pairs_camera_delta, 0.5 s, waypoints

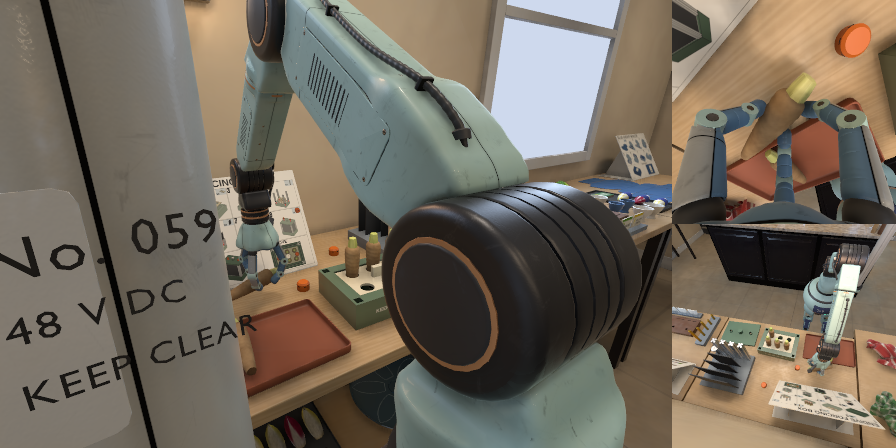R -174 133 773, 1 94 33, 81 18 -56, 38, tips 0 -31 146, 24 14 146, -19 11 145. Base. Camera 449, 0 -94 -34

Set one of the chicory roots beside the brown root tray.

position x=-1 y=+39 z=+15 rotation rx=+0.2 ry=+0.9 rz=+0.9 grip=-15 thumb thumb_x=+0 thumb_y=+11 thumb_z=-4 index index_x=-7 index_y=-9 index_z=-4 middle middle_x=+3 middle_y=-6 middle_z=-2 | base forward=+0 left=+0 turn_left=+0.0
